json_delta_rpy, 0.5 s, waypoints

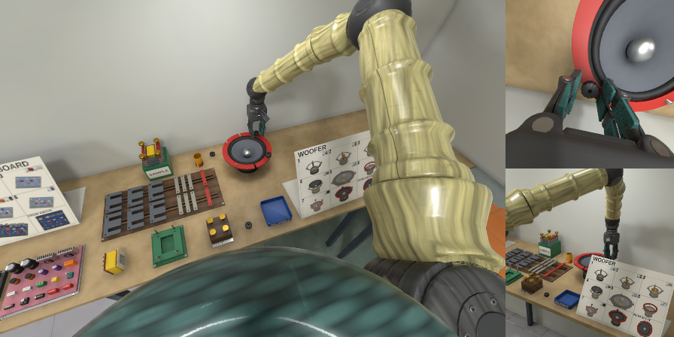R 858 -300 131, 0 0 -100, 7 100 0, 37. Base. Head -19 52. Camera 122 -26 845, 58 -20 -79, -33 -94 0

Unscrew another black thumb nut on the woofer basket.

{"arm": {"position": {"x": -0.4, "y": 1.2, "z": 1.3}, "rotation": {"roll": 0.2, "pitch": 0.1, "yaw": -63.0}}}
